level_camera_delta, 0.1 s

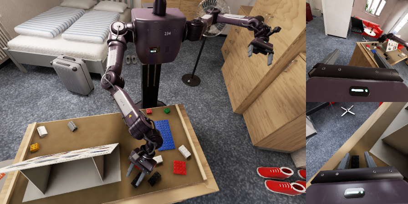R -54 694 137, -40 73 -56, -81 0 58, 46. L 617 419 685, -34 29 -90, -93 -23 28, 110. Base. Camera 781, 4 77 64, 100 -5 0

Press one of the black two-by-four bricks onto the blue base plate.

R525495519500505500500 L501500501500500500500 B500500500
